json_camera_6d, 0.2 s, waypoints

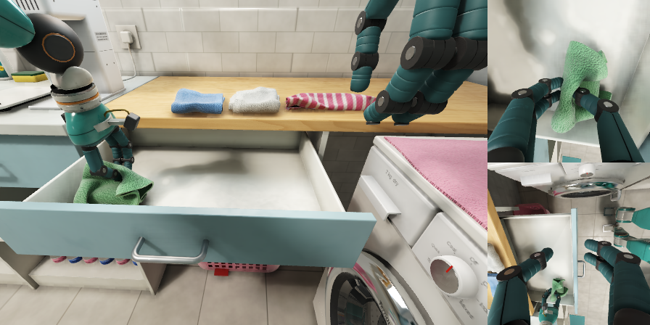R 120 -66 189, 0 75 66, -4 66 -75, 47, tips 0 -33 146, 12 32 147, -12 32 147. L -264 20 434, 1 77 63, -4 63 -77, 6, tips 0 8 146, 12 -15 147, -12 -15 147. Base. Head 0 33. Camera 1063, 0 -84 -54
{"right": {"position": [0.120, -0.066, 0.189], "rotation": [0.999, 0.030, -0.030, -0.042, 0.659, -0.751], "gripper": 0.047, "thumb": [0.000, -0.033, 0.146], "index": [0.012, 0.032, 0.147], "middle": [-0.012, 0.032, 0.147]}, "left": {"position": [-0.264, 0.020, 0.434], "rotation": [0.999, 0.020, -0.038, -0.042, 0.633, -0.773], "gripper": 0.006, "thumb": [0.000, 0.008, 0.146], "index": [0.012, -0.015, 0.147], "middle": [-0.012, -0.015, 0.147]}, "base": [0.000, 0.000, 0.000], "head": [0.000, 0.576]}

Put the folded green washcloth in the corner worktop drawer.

{"right": {"position": [0.120, -0.066, 0.189], "rotation": [0.999, 0.028, -0.031, -0.042, 0.665, -0.746], "gripper": 0.048, "thumb": [0.000, -0.033, 0.146], "index": [0.012, 0.032, 0.147], "middle": [-0.012, 0.031, 0.146]}, "left": {"position": [-0.260, 0.018, 0.457], "rotation": [0.999, 0.020, -0.039, -0.043, 0.646, -0.762], "gripper": 0.000, "thumb": [0.000, -0.009, 0.139], "index": [0.012, -0.003, 0.142], "middle": [-0.012, -0.003, 0.142]}, "base": [0.001, 0.000, 0.000], "head": [0.000, 0.576]}
